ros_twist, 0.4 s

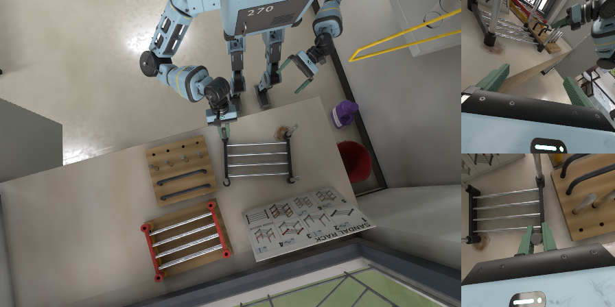R 460 -267 151, 56 -2 -83, -4 -100 0, 17. L 283 53 112, 50 -83 -24, -74 -55 38, 110. Base. Camera 708 -294 1190, -16 3 -99, 22 97 -1

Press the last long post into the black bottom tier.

right_twist: {linear: {x: 0.002, y: 0.001, z: 0.048}, angular: {x: 0.01, y: 0.00, z: 0.00}}
right_gripper: {position: 0.044}
left_twist: {linear: {x: 0.000, y: 0.000, z: 0.000}, angular: {x: 0.00, y: 0.00, z: 0.00}}
left_gripper: {position: 0.110}
cmd_vel: {linear: {x: 0.000, y: 0.000}, angular: {z: 0.000}}
